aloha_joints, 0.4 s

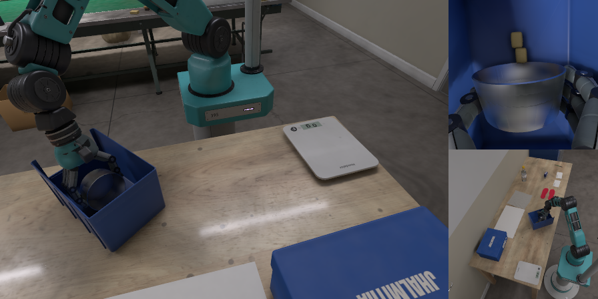R joints 51 42 99 -22 36 14, 414 -330 912, 24 19 -95, 62 -78 0, 78, tips 0 -49 122, 19 45 123, 0 44 123, -19 41 123. Camera 869 -121 1360, -74 13 -66, 22 97 -5
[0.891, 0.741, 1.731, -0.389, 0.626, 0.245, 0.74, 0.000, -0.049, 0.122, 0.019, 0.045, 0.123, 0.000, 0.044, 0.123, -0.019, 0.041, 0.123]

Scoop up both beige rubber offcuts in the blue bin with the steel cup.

[0.801, 0.750, 1.711, -0.383, 0.609, 0.331, 0.60, 0.000, -0.013, 0.118, 0.019, 0.026, 0.123, 0.000, 0.024, 0.123, -0.019, 0.022, 0.122]
